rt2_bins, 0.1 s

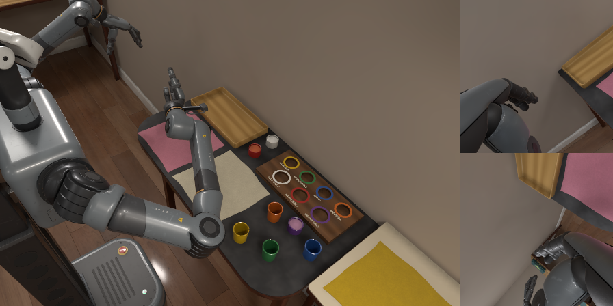R 493 118 291, 22 80 55, 30 48 -82, 96, tips 17 -13 122, 29 106 123, 6 107 125, -13 40 67. L 446 411 272, 0 0 -100, -100 0 0, 96, tips 17 13 122, 29 -106 123, 6 -107 125, -18 -107 121. Base. Camera 78 -755 965, 42 53 -74, 82 -58 4

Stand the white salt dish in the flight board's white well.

0 141 112 132 166 160 120 0 128 128 128 128 128 128 128 128 128 128 128 128 128 128 128 128 128 128 0 128 128 128 128 128 128 128 128 128 128 128 128 128 128 128
